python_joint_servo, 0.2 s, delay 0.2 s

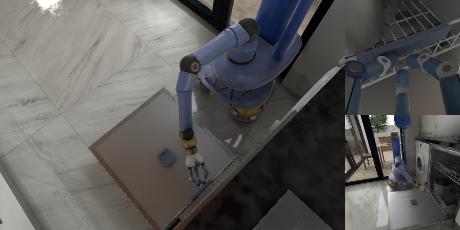R joints 11 85 40 74 78 21 -32, 669 321 285, 38 80 -47, 68 -59 -44, 14, tips 0 -16 147, 12 7 146, -13 7 146. Torso joints 59. Camera 879 436 1574, -25 -34 -91, -74 67 -5
arm.servo_j([0.189, 1.478, 0.691, 1.297, 1.364, 0.364, -0.551])
arm.gripper.move(0.014)
arm.move_thumb(0.000, -0.016, 0.147)
arm.move_index(0.012, 0.007, 0.146)
arm.move_middle(-0.013, 0.007, 0.146)
torso.move(0.059)

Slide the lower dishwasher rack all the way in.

arm.servo_j([-0.005, 1.525, 0.703, 1.128, 1.361, 0.309, -0.458])
arm.gripper.move(0.017)
arm.move_thumb(0.000, -0.020, 0.149)
